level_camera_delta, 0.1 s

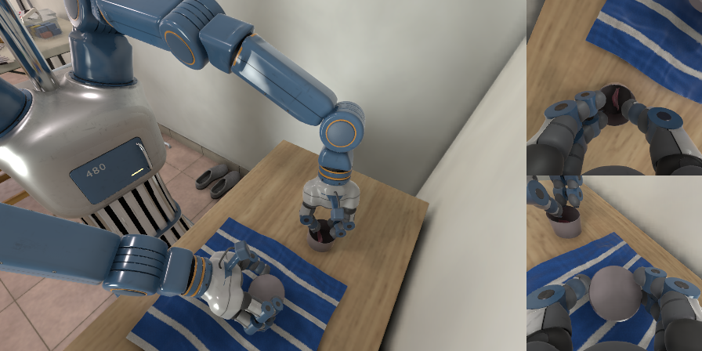R 0 477 170, 82 57 6, 18 -16 -97, 53, tips 0 -39 116, 15 31 116, -16 43 118. L 131 471 302, -1 97 -26, -100 0 4, 17, tips 0 20 116, 15 -19 117, -15 -19 117. Camera 538, 0 73 68, 100 0 0

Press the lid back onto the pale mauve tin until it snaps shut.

R500500500500500500485t500507498i500500500m503489498 L500492504500500500501t500500500i500499500m500500500
